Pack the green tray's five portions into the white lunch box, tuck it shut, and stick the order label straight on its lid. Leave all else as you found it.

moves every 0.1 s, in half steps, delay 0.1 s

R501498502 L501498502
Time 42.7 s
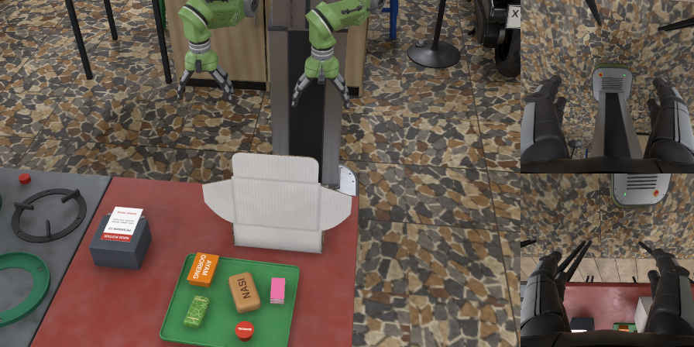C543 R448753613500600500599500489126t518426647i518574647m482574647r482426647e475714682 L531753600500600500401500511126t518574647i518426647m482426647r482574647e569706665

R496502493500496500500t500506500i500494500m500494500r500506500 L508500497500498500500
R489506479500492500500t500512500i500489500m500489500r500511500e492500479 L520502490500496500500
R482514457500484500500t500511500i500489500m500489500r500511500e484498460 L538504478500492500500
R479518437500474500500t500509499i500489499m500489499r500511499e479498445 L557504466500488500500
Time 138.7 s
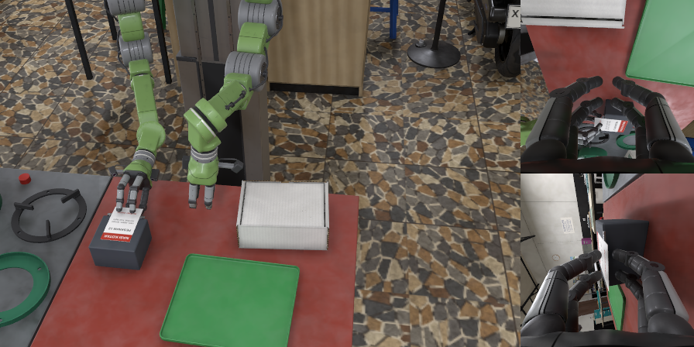C543 R401778519486521403504598521014t518485646i518515647m482519648r482484647e394735649 L453758507486599504494503400013t518514647i518486646m482486647r482514646e481712578

hold
hold
hold
Rt500509499i500491498m500491498r500509498
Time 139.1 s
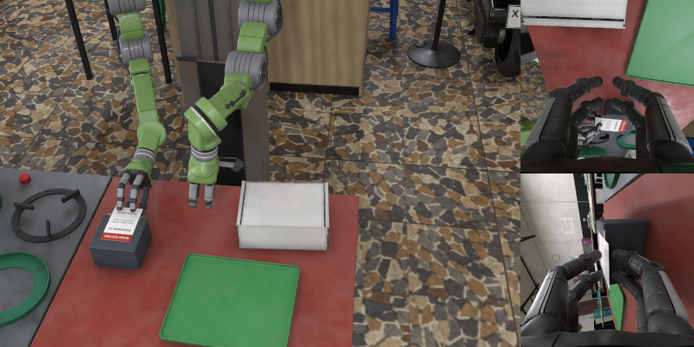C543 R401777519486521403504598521014t518485646i518515647m482515647r482485647e394735649 L453757508486599504494503400013t518514647i518486646m482486647r482514646e481712578

hold
Rr500508499
Rt500503500
Rt500504500i500498500
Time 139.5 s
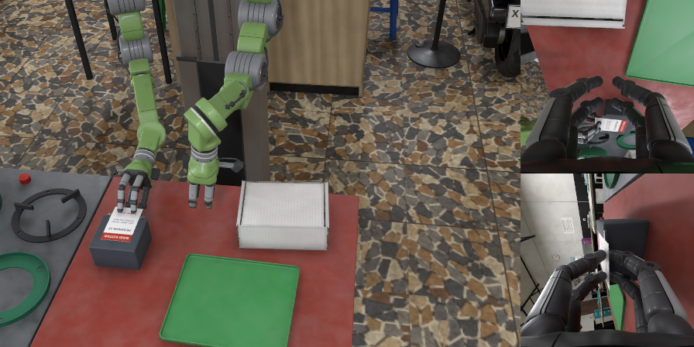C543 R401777519486521403504598521000t518492646i518508645m482508645r482492646e394735649 L453757507486599504494503400013t518514647i518486646m482486647r482514646e481712578

Rt500505499i500497500m500498500r500504499
Rt500506499i500496500r500505499
Rt500506498i500495499r500506498
Rt500506496i500494498r500506497
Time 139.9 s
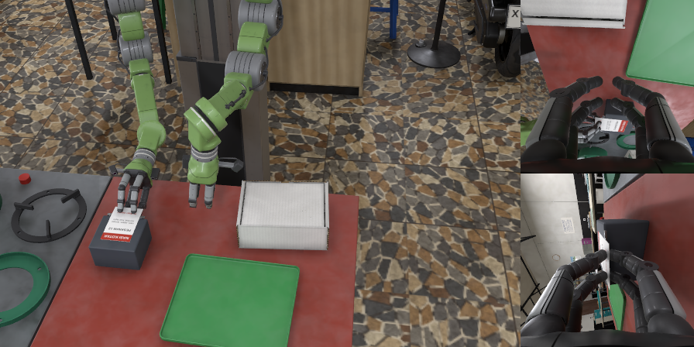C543 R401777519486521403503598520000t518493647i518507646m482508646r482493646e394735649 L453757508486599504494503400013t518514647i518486646m482486647r482514646e481712578

Ri500493497m500496498
Rt500505494i500492496m500494497r500506496
hold
R499498503
R499484503 L499498503498506501500
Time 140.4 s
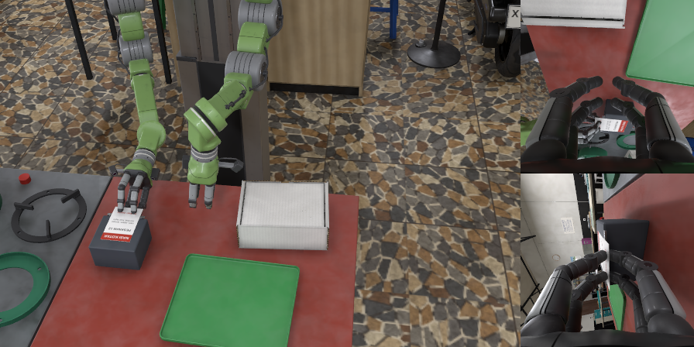C543 R401777519486521403504598521000t518494644i518506646m482507645r482493645e394735649 L453758507486599504494503400013t518514647i518486646m482486647r482514646e481712578

R499466503t500500503i500500499m500499500r500500501 L499498503498514501500
R500452504t500500504 L502498503497522499500
R500442507500500500500t500503504m500498500r500501501 L502498503496528500500
R500430507503500501500t500502504i500498500m500497500r500503500 L499500503494532502500
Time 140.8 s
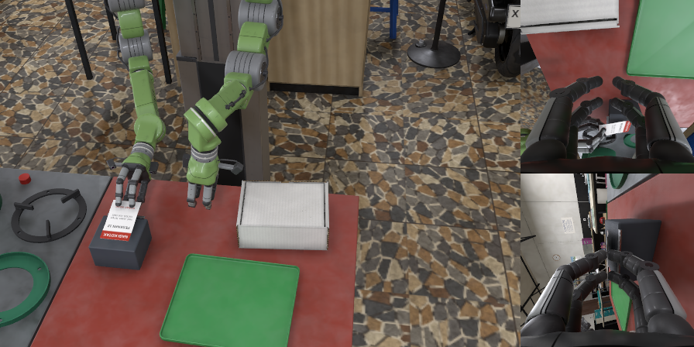C543 R401770519486521403504598521000t518493647i518507645m482507646r482492646e393734651 L453757507487599504482501402013t518514647i518486646m482486647r482514646e481712578

R502422506504500500500t500502501i500497500m500496499r500504499 L501500502496532500500
R503434505t500501498i500495499m500495498r500505498 L501500502496524500500
R502454503502500499500 L500498500497516502500
R499476503 L500498500498508501500
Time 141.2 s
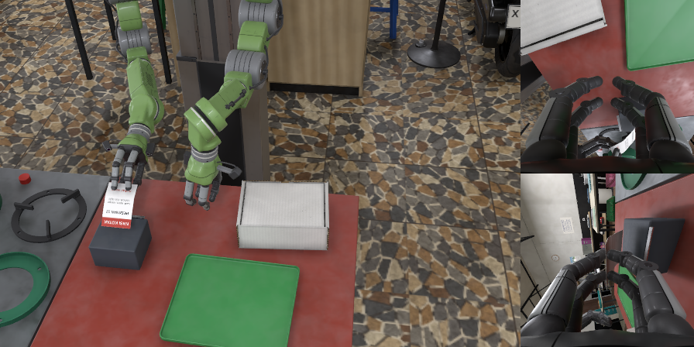C543 R401756520486524404504597523000t519493649i518507646m482507646r482493647e393731655 L453758508487599503463498407013t518514647i518486646m482486647r482514646e481711578

hold
hold
hold
hold
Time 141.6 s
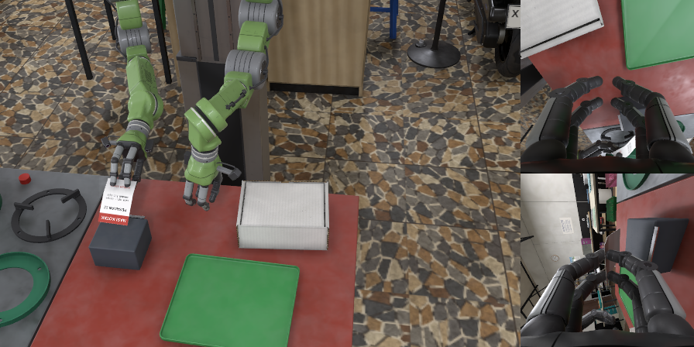C543 R401754520486524404504597524000t518493648i518506646m482506646r482493647e392730655 L453758507486599503461498408013t518514647i518486646m482486647r482514646e481711578

hold
L500498504
hold
hold
